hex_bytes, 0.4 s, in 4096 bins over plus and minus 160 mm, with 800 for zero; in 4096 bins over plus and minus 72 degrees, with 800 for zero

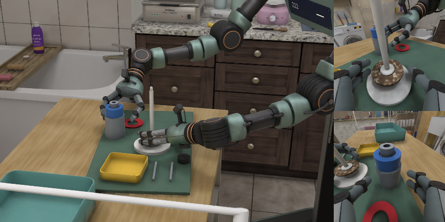R -151 695 1462, -27 47 -84, -95 0 31, 77, tips 0 -49 145, 12 46 147, -12 46 147. L -37 705 1357, -69 35 63, 71 14 69, 81, tips 0 49 145, 12 -48 147, -12 -49 146. Base. Camera 757, 0 42 91, 100 0 0

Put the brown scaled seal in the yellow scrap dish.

9FB7C86888088A27FD5D180080080080080080080080080080380481F8008008005AA800800800800800800800800800800800800
